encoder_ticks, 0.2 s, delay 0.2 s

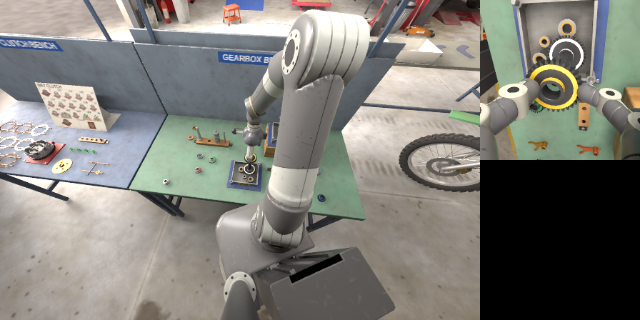R joints 29 23 17 124 -19 51 11, 443 -79 190, -15 8 -99, 84 -52 -16, 40, tips 0 -35 176, 30 106 172, 0 29 177, -30 95 176. Torso joints 917. Base. Head -19 58. Camera 6 134 892, 51 -17 -84, -33 -95 0
2373,2309,2244,3457,1829,2623,2171,40,0,-35,176,30,106,172,0,29,177,-30,95,176,917,0,0,2048,1832,2703

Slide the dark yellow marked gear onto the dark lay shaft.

2357,2348,2230,3461,1824,2572,2204,26,0,-7,167,30,108,170,0,-6,163,-30,94,176,917,0,0,2048,1833,2703
